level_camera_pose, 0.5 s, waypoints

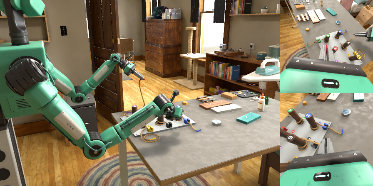R 191 522 1163, 46 63 63, 82 -1 -58, 6. L 1 371 1474, 78 60 -15, -19 1 -98, 6. Base. Camera 1420, -1 31 95, 100 3 0
R548630541546563563582499442006 L500593618578560485481501402006 B500500500

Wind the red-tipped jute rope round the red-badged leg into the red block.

R550647532546563563581499442000 L494569607577558474467501406000
